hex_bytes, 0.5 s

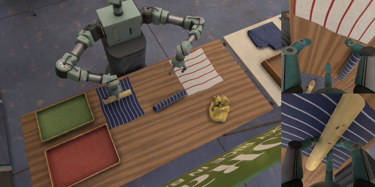R -174 1151 445, 1 100 -3, -39 3 92, 42, tips 0 -36 147, 19 17 144, -19 17 144. L 271 1084 635, 0 100 0, 96 0 -28, 99, tips 0 58 147, 50 -29 147, -50 -29 147. Base. Camera 1203, 0 93 37, 100 -1 0

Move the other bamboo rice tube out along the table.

8038428AC800800800CE38008008008008008008008008008008008008008008004BC800800800800800800800800800800800800
